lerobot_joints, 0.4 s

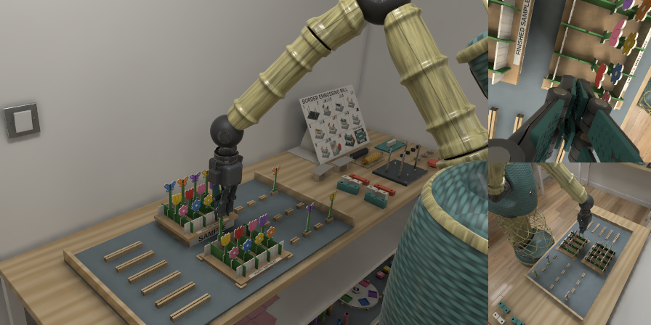R joints 144 7 16 109 -25 -40 129, 702 -132 181, 1 0 -100, -99 17 -1, 2. Torso joints 614. Base. Camera 53 749 833, 50 -75 -42, -82 -57 5
{"j1.pos": 144.2, "j2.pos": 7.2, "j3.pos": 16.3, "j4.pos": 109.3, "j5.pos": -24.7, "j6.pos": -39.5, "j7.pos": 128.5, "grip.pos": 2, "t1.pos": 614.1, "forward.pos": 0.0, "left.pos": 0.0, "turn_left.pos": 0.0}

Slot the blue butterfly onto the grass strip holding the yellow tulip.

{"j1.pos": 143.4, "j2.pos": 5.9, "j3.pos": 16.9, "j4.pos": 109.8, "j5.pos": -24.3, "j6.pos": -38.1, "j7.pos": 129.6, "grip.pos": 0, "t1.pos": 614.4, "forward.pos": -0.1, "left.pos": 0.0, "turn_left.pos": 0.0}
